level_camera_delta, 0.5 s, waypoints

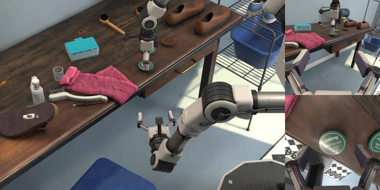R 49 1211 1474, -1 100 0, 7 0 100, 93. L 76 1160 1118, -10 0 99, 99 0 10, 96. Camera 1249, 2 69 72, 100 -3 0

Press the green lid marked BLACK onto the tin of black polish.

R500508500500500500503 L501501501500500501500
